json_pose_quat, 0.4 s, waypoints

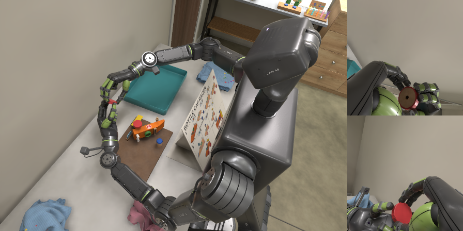R 525 -11 300, 1 70 -71, 58 58 58, 33, tips 15 22 124, 25 69 125, 6 72 125, -10 42 56, -22 42 51. L 528 1 286, 2 -70 72, -82 40 41, 41, tips 14 -18 124, 24 -74 125, 6 -74 125, -10 -42 56, -22 -42 51. Base. Camera 132 454 963, 17 -60 -78, -91 -40 11
{"right": {"position": [0.525, -0.011, 0.300], "rotation": [0.111, -0.281, -0.881, -0.364], "gripper": 0.033, "thumb": [0.015, 0.022, 0.124], "index": [0.025, 0.069, 0.125], "middle": [0.006, 0.072, 0.125], "ring": [-0.010, 0.042, 0.056], "little": [-0.022, 0.042, 0.051]}, "left": {"position": [0.528, 0.001, 0.286], "rotation": [0.820, 0.338, -0.165, 0.433], "gripper": 0.041, "thumb": [0.014, -0.018, 0.124], "index": [0.024, -0.074, 0.125], "middle": [0.006, -0.074, 0.125], "ring": [-0.010, -0.042, 0.056], "little": [-0.022, -0.042, 0.051]}, "base": [0.000, 0.000, 0.000]}

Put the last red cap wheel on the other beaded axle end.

{"right": {"gripper": 0.019, "thumb": [0.019, 0.056, 0.112], "index": [0.022, 0.051, 0.120], "middle": [0.006, 0.054, 0.119], "ring": [-0.011, 0.043, 0.056]}, "left": {"gripper": 0.055, "thumb": [0.015, -0.012, 0.124], "index": [0.024, -0.082, 0.125], "middle": [0.006, -0.082, 0.125], "ring": [-0.010, -0.042, 0.062], "little": [-0.021, -0.039, 0.057]}}
